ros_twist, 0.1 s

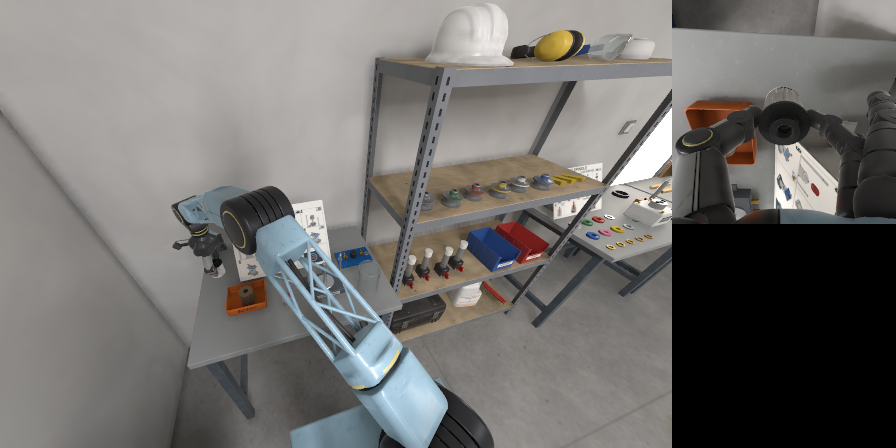R 812 464 921, 3 1 -100, 100 0 3, 47, tips 0 -37 176, 30 104 173, 0 34 178, -30 100 174. Camera 23 179 1657, 76 -22 -61, -28 -96 0

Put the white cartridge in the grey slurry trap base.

twist: {linear: {x: -0.045, y: -0.027, z: 0.215}, angular: {x: 0.00, y: 0.00, z: 0.00}}
gripper: {position: 0.033}
thumb: {thumb_x: 0.000, thumb_y: 0.000, thumb_z: 0.000}
index: {index_x: 0.000, index_y: -0.041, index_z: 0.030}
middle: {middle_x: 0.000, middle_y: 0.000, middle_z: 0.000}
ring: {ring_x: 0.000, ring_y: 0.000, ring_z: 0.000}
